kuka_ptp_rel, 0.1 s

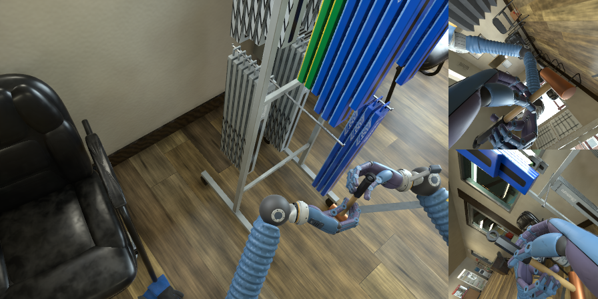R joints 49 26 -40 99 -50 56 -150, 639 54 926, -72 67 19, 67 74 -4, 24, tips 15 16 145, 23 58 142, 6 54 143, -10 55 138. L joints 22 13 -6 120 91 -79 -134, 637 52 822, 66 -74 -11, 75 66 1, 12, tips 15 -28 145, 23 -56 142, 6 -55 142, -10 -55 138. Torso joints 235. Camera 176 417 1754, 54 2 -84, 12 -99 6

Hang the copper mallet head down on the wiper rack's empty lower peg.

R: GRIP(5.6)
R: SET_thumb({thumb_x 0.5, thumb_y 11.5, thumb_z -0.9})
R: SET_index({index_x -0.6, index_y -5.0, index_z -2.1})
R: SET_middle({middle_x 0.0, middle_y -3.1, middle_z -1.3})
R: SET_ring({ring_x -0.1, ring_y -1.2, ring_z -0.9})
L: GRIP(0.4)
